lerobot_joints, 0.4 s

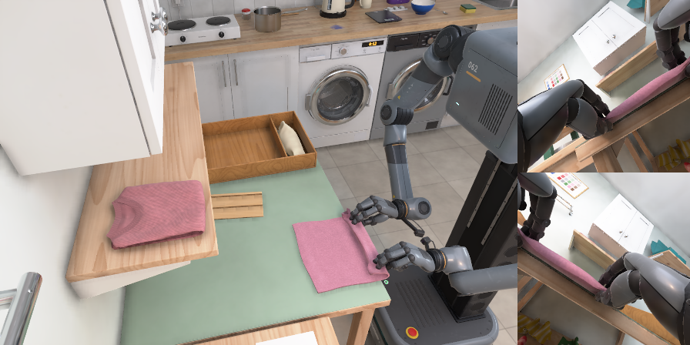R joints 19 24 -94 72 -83 -93 132, 406 -4 835, 91 5 -41, 41 1 91, 7, tips 16 36 124, 25 59 126, 6 58 126, -13 40 59. L joints -22 31 -37 86 -132 -60 155, 401 161 837, 91 -2 -41, -41 -2 -91, 7, tips 16 -32 124, 24 -55 126, 6 -56 125, -13 -40 61. Torso joints 738. Base. Camera 803 715 1699, -10 -76 -64, -98 17 -5
{"right_j1.pos": 18.5, "right_j2.pos": 23.7, "right_j3.pos": -93.8, "right_j4.pos": 72.5, "right_j5.pos": -83.2, "right_j6.pos": -92.8, "right_j7.pos": 132.3, "right_grip.pos": 7, "right_thumb_x.pos": 16.4, "right_thumb_y.pos": 35.6, "right_thumb_z.pos": 124.1, "right_index_x.pos": 24.6, "right_index_y.pos": 59.0, "right_index_z.pos": 125.6, "right_middle_x.pos": 5.6, "right_middle_y.pos": 58.4, "right_middle_z.pos": 125.6, "right_ring_x.pos": -13.3, "right_ring_y.pos": 40.3, "right_ring_z.pos": 59.0, "left_j1.pos": -22.4, "left_j2.pos": 30.6, "left_j3.pos": -36.5, "left_j4.pos": 85.6, "left_j5.pos": -131.9, "left_j6.pos": -59.8, "left_j7.pos": 154.8, "left_grip.pos": 7, "left_thumb_x.pos": 16.5, "left_thumb_y.pos": -32.2, "left_thumb_z.pos": 124.0, "left_index_x.pos": 24.2, "left_index_y.pos": -55.4, "left_index_z.pos": 126.0, "left_middle_x.pos": 5.6, "left_middle_y.pos": -56.2, "left_middle_z.pos": 125.4, "left_ring_x.pos": -13.2, "left_ring_y.pos": -40.3, "left_ring_z.pos": 60.8, "t1.pos": 737.7, "forward.pos": 0.0, "left.pos": 0.0, "turn_left.pos": 0.0}

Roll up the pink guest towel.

{"right_j1.pos": 18.6, "right_j2.pos": 28.0, "right_j3.pos": -93.3, "right_j4.pos": 83.2, "right_j5.pos": -76.6, "right_j6.pos": -88.0, "right_j7.pos": 126.3, "right_grip.pos": 0, "right_thumb_x.pos": 18.5, "right_thumb_y.pos": 50.9, "right_thumb_z.pos": 118.4, "right_index_x.pos": 23.6, "right_index_y.pos": 48.4, "right_index_z.pos": 121.8, "right_middle_x.pos": 5.6, "right_middle_y.pos": 48.8, "right_middle_z.pos": 121.1, "right_ring_x.pos": -13.4, "right_ring_y.pos": 42.1, "right_ring_z.pos": 56.9, "left_j1.pos": -26.7, "left_j2.pos": 32.7, "left_j3.pos": -34.6, "left_j4.pos": 94.8, "left_j5.pos": -124.9, "left_j6.pos": -48.6, "left_j7.pos": 148.3, "left_grip.pos": 0, "left_thumb_x.pos": 18.6, "left_thumb_y.pos": -48.0, "left_thumb_z.pos": 119.2, "left_index_x.pos": 23.3, "left_index_y.pos": -43.7, "left_index_z.pos": 121.8, "left_middle_x.pos": 5.6, "left_middle_y.pos": -48.2, "left_middle_z.pos": 121.8, "left_ring_x.pos": -13.3, "left_ring_y.pos": -41.3, "left_ring_z.pos": 57.8, "t1.pos": 738.8, "forward.pos": -0.2, "left.pos": 0.0, "turn_left.pos": 0.0}
